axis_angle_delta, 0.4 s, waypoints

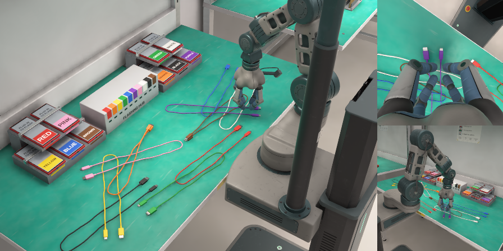R 315 -231 56, 0 0 -100, 25 97 0, 25, tips 0 -22 158, 22 0 158, 0 22 158, -22 0 157. Base. Camera -368 1107 1201, 44 -63 -64, -82 -58 0

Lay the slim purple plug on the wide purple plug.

position: -2.7 -1.5 -3.3; rotation: -0.01 -0.16 -0.99 1.8; gripper: 2.5; thumb: 0.0 0.0 0.0; index: 0.1 0.0 0.0; middle: 0.0 0.1 0.0; ring: -0.1 0.0 0.0
base: 0.0 0.0 0.0
